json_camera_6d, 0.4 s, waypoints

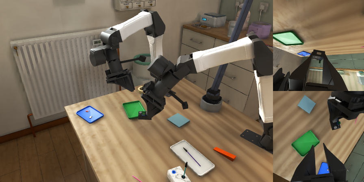R -18 -12 940, 30 94 16, -16 21 -96, 29. L 59 94 862, -61 67 42, -9 47 -88, 34. Camera 617, 0 -86 -51
{"right": {"position": [-0.018, -0.012, 0.940], "rotation": [0.941, -0.261, -0.216, -0.161, 0.214, -0.963], "gripper": 0.029}, "left": {"position": [0.059, 0.094, 0.862], "rotation": [0.787, 0.574, 0.226, -0.091, 0.471, -0.877], "gripper": 0.034}}

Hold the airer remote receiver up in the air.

{"right": {"position": [0.016, 0.002, 0.876], "rotation": [0.843, -0.326, -0.429, -0.366, 0.237, -0.900], "gripper": 0.029}, "left": {"position": [0.077, 0.089, 0.848], "rotation": [0.675, 0.736, 0.055, -0.346, 0.381, -0.858], "gripper": 0.024}}
